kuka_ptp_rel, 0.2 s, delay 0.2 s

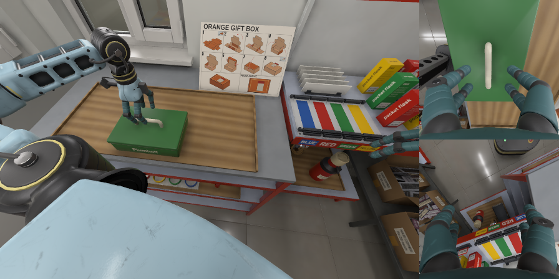R joints 88 52 -74 89 -91 105 128, 515 -276 208, 0 0 -100, 0 100 0, 112, tips 19 -66 131, 19 66 131, -19 66 131, -19 -66 131. L joints 89 107 -86 123 -87 93 41, 317 448 148, -1 -1 -100, 91 42 -1, 59, tips 19 38 131, 19 -38 131, -19 -38 131, -19 37 131. Torso joints 684. Base. Head 33 56. Camera 113 39 552, 47 30 -83, 54 -84 0

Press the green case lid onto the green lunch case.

L: PTP_REL {A1 3.05, A2 -1.13, A3 0.22, A4 -1.04, A5 0.89, A6 3.21, A7 0.35}
L: GRIP(60.1)
